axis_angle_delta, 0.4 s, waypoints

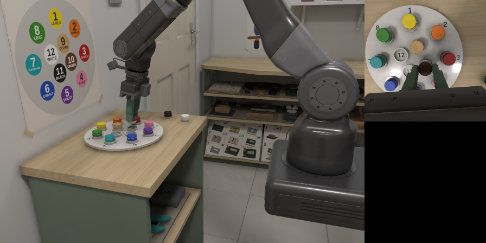R 609 -101 60, 20 0 -98, 3 -100 0, 28. Base. Camera 136 750 383, 32 -89 -34, -94 -33 -3

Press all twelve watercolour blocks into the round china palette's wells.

position: 0.1 -0.1 -1.9; gripper: 0.0
base: 0.0 0.0 0.0
